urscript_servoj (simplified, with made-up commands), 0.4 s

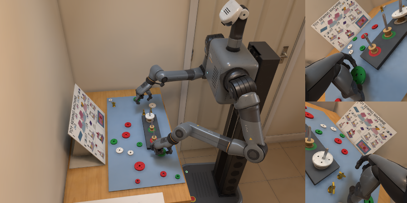R joints -9 26 -16 120 21 -67 4, 478 -223 91, -2 -1 -100, 94 35 -2, 35, tips 18 11 112, 27 82 114, 6 43 75, -13 40 66. L joints -19 35 -34 124 -2 -56 34, 401 177 44, -1 1 -100, -98 19 1, 33, tips 17 -12 112, 27 -80 112, 6 -44 67, -13 -41 60. Torso joints 757. Base. Camera 541 1135 1181, -7 -78 -63, -100 8 2
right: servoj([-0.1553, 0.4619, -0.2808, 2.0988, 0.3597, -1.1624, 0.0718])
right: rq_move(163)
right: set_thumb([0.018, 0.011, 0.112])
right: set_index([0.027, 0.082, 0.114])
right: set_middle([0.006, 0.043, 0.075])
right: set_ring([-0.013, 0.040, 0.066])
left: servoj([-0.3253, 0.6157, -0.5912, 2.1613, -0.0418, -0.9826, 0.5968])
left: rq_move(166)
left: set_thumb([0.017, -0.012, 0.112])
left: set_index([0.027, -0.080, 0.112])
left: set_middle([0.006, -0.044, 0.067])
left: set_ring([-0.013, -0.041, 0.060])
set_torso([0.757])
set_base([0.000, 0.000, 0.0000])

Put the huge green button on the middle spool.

right: servoj([-0.1234, 0.5166, -0.1365, 1.9061, 0.4951, -1.0468, -0.0033])
right: set_thumb([0.018, 0.012, 0.112])
right: set_index([0.027, 0.082, 0.113])
right: set_middle([0.006, 0.043, 0.074])
left: servoj([-0.2378, 0.6286, -0.6034, 2.3272, 0.0286, -1.2006, 0.5774])
left: rq_move(207)
left: set_thumb([0.018, -0.016, 0.112])
left: set_index([0.027, -0.076, 0.111])
left: set_middle([0.006, -0.045, 0.065])
left: set_ring([-0.013, -0.041, 0.059])
